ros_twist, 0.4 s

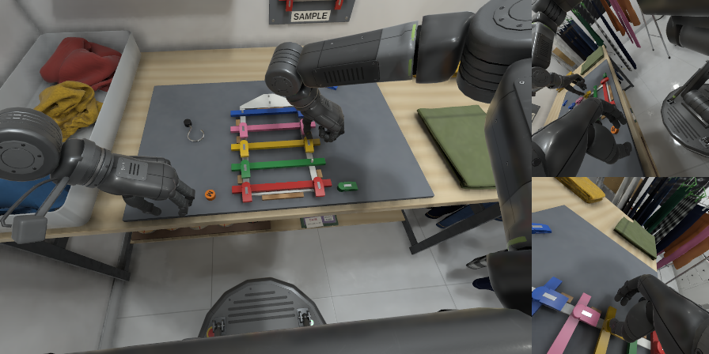R 499 -183 54, 2 2 -100, -10 -99 -3, 31, tips 14 25 124, 24 70 125, 6 70 126, -10 41 66, -21 39 59. L 298 159 105, 0 0 -100, -7 100 0, 32, tips 15 -23 125, 24 -70 126, 7 -70 125, -10 -40 66, -21 -39 59. Base. Head -5 54. Camera 99 -4 522, 52 -6 -85, -9 -100 1

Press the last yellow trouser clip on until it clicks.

right_twist: {linear: {x: 0.000, y: 0.007, z: 0.065}, angular: {x: 0.00, y: -0.01, z: 0.15}}
right_gripper: {position: 0.034}
right_thumb: {thumb_x: 0.003, thumb_y: -0.002, thumb_z: 0.002}
right_index: {index_x: 0.000, index_y: 0.000, index_z: 0.000}
right_middle: {middle_x: 0.000, middle_y: 0.000, middle_z: 0.000}
right_ring: {ring_x: 0.000, ring_y: 0.000, ring_z: 0.000}
right_little: {little_x: 0.000, little_y: 0.000, little_z: 0.000}
left_twist: {linear: {x: 0.006, y: -0.001, z: -0.002}, angular: {x: 0.00, y: 0.00, z: 0.00}}
left_gripper: {position: 0.032}
left_thumb: {thumb_x: 0.000, thumb_y: 0.000, thumb_z: 0.000}
left_index: {index_x: 0.000, index_y: 0.000, index_z: 0.000}
left_middle: {middle_x: 0.000, middle_y: 0.000, middle_z: 0.000}
left_ring: {ring_x: 0.000, ring_y: 0.000, ring_z: 0.000}
left_little: {little_x: 0.000, little_y: 0.000, little_z: 0.000}
cmd_vel: {linear: {x: 0.000, y: 0.000}, angular: {z: 0.000}}
head: {pan: 0.00, tilt: 0.00}
